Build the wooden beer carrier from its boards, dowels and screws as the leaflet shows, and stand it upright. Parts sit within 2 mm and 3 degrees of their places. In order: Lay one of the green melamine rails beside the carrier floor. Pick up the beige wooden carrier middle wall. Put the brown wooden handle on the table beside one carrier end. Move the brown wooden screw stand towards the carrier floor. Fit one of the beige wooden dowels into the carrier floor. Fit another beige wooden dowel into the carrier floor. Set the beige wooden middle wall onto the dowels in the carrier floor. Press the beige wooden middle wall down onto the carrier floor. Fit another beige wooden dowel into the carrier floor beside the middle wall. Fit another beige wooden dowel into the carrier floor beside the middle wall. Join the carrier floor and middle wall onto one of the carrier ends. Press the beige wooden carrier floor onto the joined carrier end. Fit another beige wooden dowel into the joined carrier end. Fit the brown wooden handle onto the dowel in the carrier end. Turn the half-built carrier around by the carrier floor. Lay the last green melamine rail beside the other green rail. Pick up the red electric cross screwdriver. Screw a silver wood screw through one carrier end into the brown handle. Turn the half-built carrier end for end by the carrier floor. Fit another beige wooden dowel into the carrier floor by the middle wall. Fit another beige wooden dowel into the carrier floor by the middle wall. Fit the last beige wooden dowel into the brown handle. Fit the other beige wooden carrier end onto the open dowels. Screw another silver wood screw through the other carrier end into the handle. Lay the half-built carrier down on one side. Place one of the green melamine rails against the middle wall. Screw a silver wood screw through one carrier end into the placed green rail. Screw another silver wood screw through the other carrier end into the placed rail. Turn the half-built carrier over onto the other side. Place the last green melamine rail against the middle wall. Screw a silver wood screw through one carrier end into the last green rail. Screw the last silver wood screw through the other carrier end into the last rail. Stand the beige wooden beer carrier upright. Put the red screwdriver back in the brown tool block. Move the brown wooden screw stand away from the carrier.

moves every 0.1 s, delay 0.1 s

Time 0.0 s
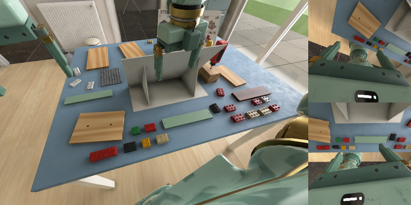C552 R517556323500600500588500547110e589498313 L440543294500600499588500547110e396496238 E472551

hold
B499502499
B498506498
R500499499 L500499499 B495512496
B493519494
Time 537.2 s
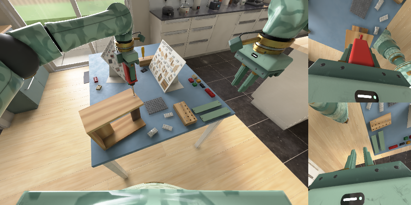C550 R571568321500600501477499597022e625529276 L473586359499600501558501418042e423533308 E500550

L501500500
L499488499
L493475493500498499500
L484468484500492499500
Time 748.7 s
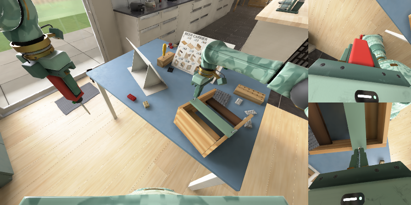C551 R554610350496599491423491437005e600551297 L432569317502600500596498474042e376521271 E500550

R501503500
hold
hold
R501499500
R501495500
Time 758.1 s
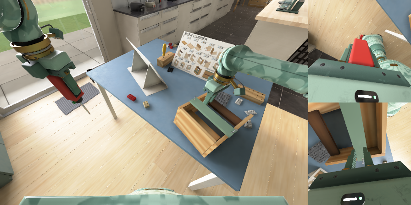C551 R564607337494600497416494446022e616548285 L432569317502600500596498474042e376521271 E500550

hold
hold
hold
R500500500500500500540
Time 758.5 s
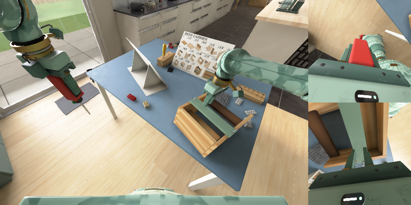C551 R564609336494600497416493446022e616549285 L432569317502600500596498474042e376521271 E500550

R500500500500500500540
R500499499500500500540
R500499499500500500524
hold
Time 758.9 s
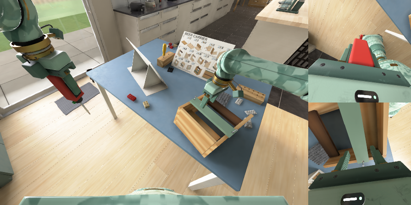C551 R564609336494600496416493446075e616549285 L432569317502600500596498474042e376521271 E500550

hold
R500504499
R500511499
R500516499
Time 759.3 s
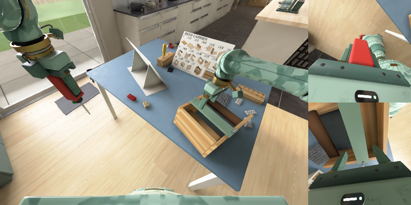C551 R564610336494600496416493446076e616549285 L432569317502600500596498474042e376521271 E500550

R499517499
R499516499501500500500
R499514499
R499510499
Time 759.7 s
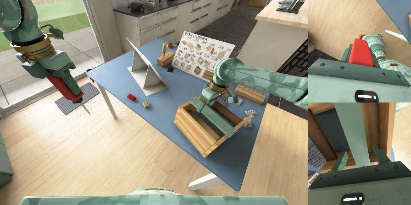C551 R563618336494600497416493446076e615554284 L432569317502600500596498474042e376521271 E500550

hold
hold
hold
hold
R501499500500500500460
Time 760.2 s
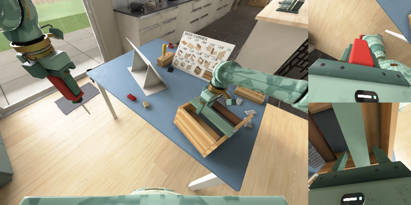C551 R563619336494600497416494446076e615555284 L432569317502600500596498474042e376521271 E500550

R501499500500500500460
R500499499500500500460
R500500499500500500490
R500500499500500500490
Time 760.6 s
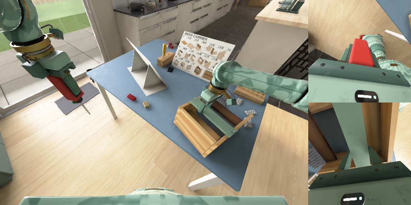C551 R563619336494600497416493446049e615555284 L432569317502600500596498474042e376521271 E500550

R500500500500500500490
hold
hold
hold
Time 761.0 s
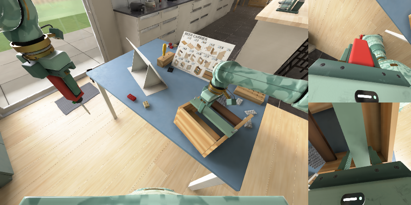C551 R563619336494600497416493446049e615555284 L432569317502600500596498474042e376521271 E500550

hold
R500499499
hold
R499499499
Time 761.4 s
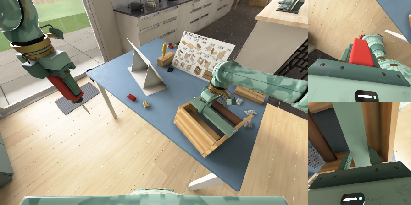C551 R563619336494600497416493446049e615555284 L432569317502600500596498474042e376521271 E500550

R498499499
R497499499
R497499499
hold
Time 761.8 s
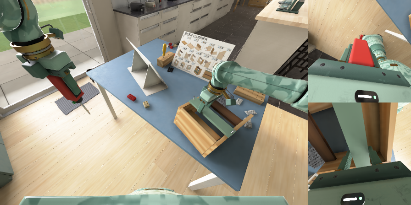C551 R562619336494600497416493446049e614555285 L432569317502600500596498474042e376521271 E500550

hold
hold
R500500500
hold
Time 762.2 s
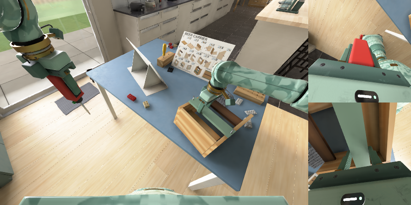C551 R562619336494600497416493446049e614555285 L432569317502600500596498474042e376521271 E500550

R499500500e500496501
hold
hold
hold
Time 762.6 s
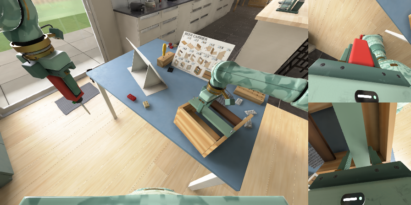C551 R562619336494600497416494446049e614554285 L432569317502600500596498474042e376521271 E500550

R500499500500500501500
hold
R501500500
hold
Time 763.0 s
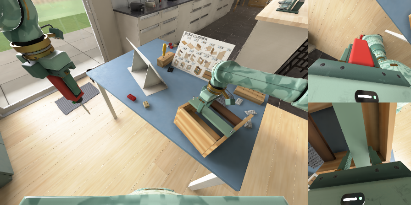C551 R562619336494600497416493446049e614554285 L432569317502600500596498474042e376521271 E500550

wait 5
R500501500
hold
hold
hold
R500501499
hold
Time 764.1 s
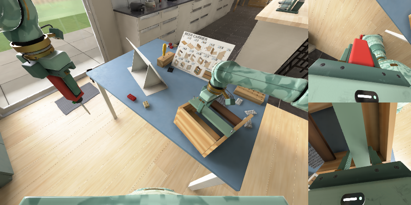C551 R562619336494600497416493446049e614554285 L432569317502600500596498474042e376521271 E500550

hold
R500501499500500500521
hold
hold
hold
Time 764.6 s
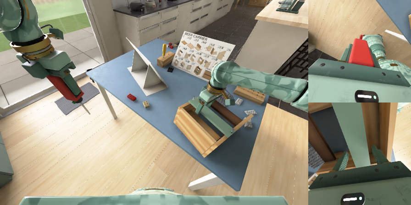C551 R562619336494600497416493446070e614554285 L432569317502600500596498474042e376521271 E500550

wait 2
R501489500
R502477499
R504468495
R506464488500500499500
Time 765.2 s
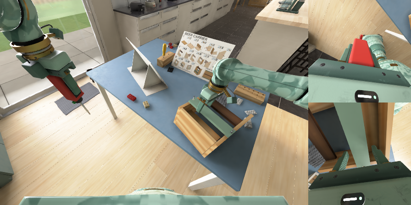C551 R562615336494600497416493446070e615552285 L432569317502600500596498474042e376521271 E500550

R509464478501500498500
R511466470501500497500
R512468466501500497500
R511471467500500497500
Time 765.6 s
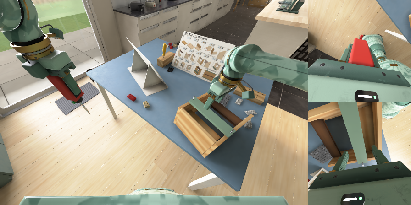C551 R566600328496600499416496445070e621544279 L432569317502600500596498474042e376521271 E500550

R509477473500500498500
R507483480500500498500
R504490489
hold
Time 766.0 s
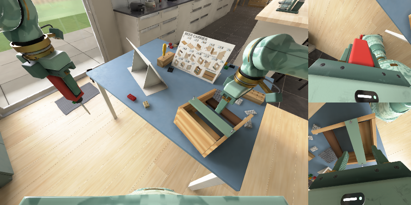C551 R570590317500600501416500445070e627538272 L432569317502600500596498474042e376521271 E500550

hold
hold
B500500497
B500500489
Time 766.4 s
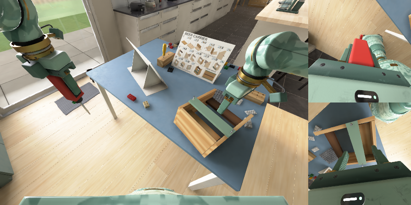C551 R570589316500600500416500445070e627538271 L432569317502600500596498474042e376521271 E500550

B501499477
R501500499 B501499465
B501498454
B501498443
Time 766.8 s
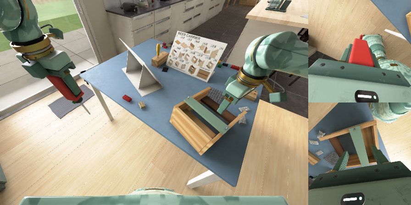C551 R570589316500600500416500445070e627538271 L432569317502600500596498474042e376521271 E500550

B501498435
B501498428
B501497424
B502497421
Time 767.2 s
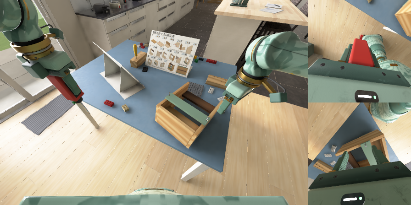C551 R570589316500600500416500445070e627538271 L432569317502600500596498474042e376521271 E500550

B502498421
B501498422
B501497426
B501497431
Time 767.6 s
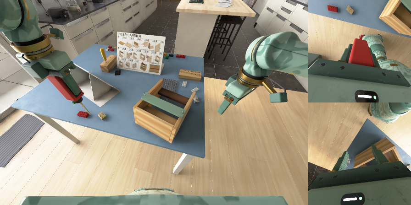C551 R570590316500600500416500445070e627538271 L432569317502600500596498474042e376521270 E500550

B501498439
B501499448
B501499459
B501499471
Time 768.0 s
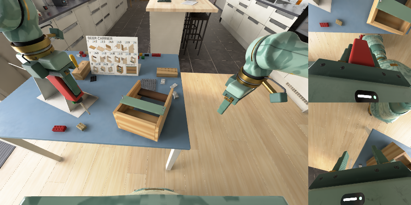C551 R570590316500600500416500445070e628538270 L432569317502600500596498474042e377521272 E500550

B500499484
hold
hold
hold
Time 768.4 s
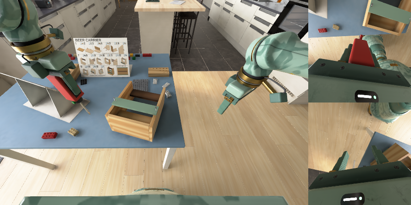C551 R570590316500600500416500445070e627538271 L432569317502600500596498474042e376521271 E500550

hold
hold
hold
hold
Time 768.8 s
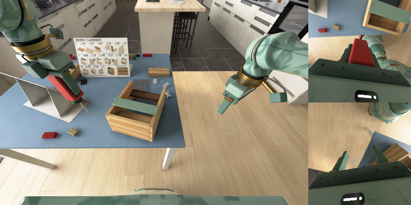C551 R570590316500600500416500445070e627538271 L432569317502600500596498474042e376521271 E500550

R489502505500504500475
R476505511499509500500
R465508517499514500500
R458509521499517500500
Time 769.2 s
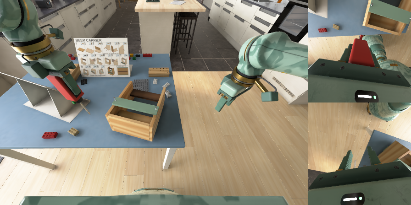C551 R563591319500600499412500453045e621538280 L432569317502600500596498474042e376521271 E500550

R454510522499518501500
R453510522499518501500
R453510523500518500500
R453510523500518500500
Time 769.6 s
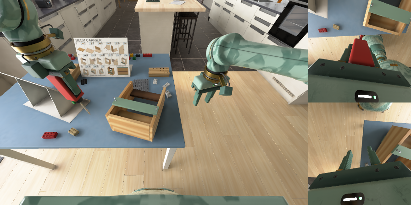C551 R547595328500600497403499474045e609538291 L432569317502600500596498474042e376521271 E500550

R453510523499518500500
R453510523499519500500
R453510523500519500500
R454511522500518500500
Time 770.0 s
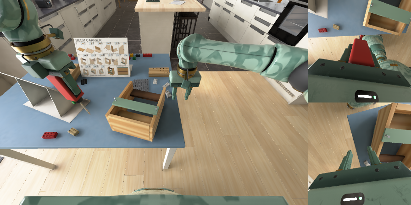C551 R524600339500600494400500504045e584540304 L432569317502600500596498474042e376521271 E500550

R458515520500516501500
R464521516500514501500
R478525509500509500500
R492524502e488511500
